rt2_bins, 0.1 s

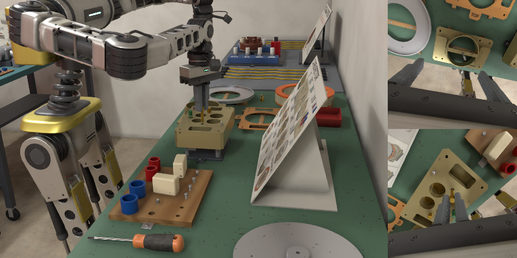R 425 -36 153, 0 0 -100, -60 -80 0, 11. L 355 323 213, 0 0 -100, 2 -100 0, 110. Base. Camera 693 -1163 529, -24 90 -36, 97 24 -4

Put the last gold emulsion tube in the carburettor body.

0 128 128 127 128 128 128 235 128 128 128 128 128 128 0 128 128 128
